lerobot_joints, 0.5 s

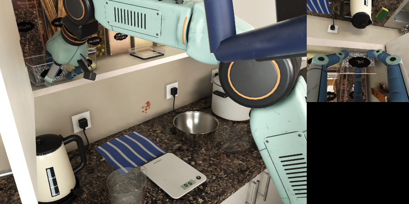R joints -20 18 61 -9 55 -50, 647 194 486, 67 13 -73, 20 92 34, 49, tips 0 -32 147, 28 16 147, -30 17 147. Torso joints 318. Camera -46 415 719, 71 -56 -43, -62 -78 -2
{"j1.pos": -19.7, "j2.pos": 17.8, "j3.pos": 60.9, "j4.pos": -8.7, "j5.pos": 55.0, "j6.pos": -49.8, "grip.pos": 35, "thumb_x.pos": 0.0, "thumb_y.pos": -31.9, "thumb_z.pos": 146.8, "index_x.pos": 27.6, "index_y.pos": 16.1, "index_z.pos": 146.7, "middle_x.pos": -29.6, "middle_y.pos": 17.1, "middle_z.pos": 146.9, "t1.pos": 318.0}

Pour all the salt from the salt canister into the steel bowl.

{"j1.pos": -20.6, "j2.pos": 11.6, "j3.pos": 69.8, "j4.pos": -9.8, "j5.pos": 52.6, "j6.pos": -48.1, "grip.pos": 31, "thumb_x.pos": 0.0, "thumb_y.pos": -31.6, "thumb_z.pos": 146.1, "index_x.pos": 27.6, "index_y.pos": 16.2, "index_z.pos": 146.6, "middle_x.pos": -22.6, "middle_y.pos": 13.1, "middle_z.pos": 145.9, "t1.pos": 317.9}
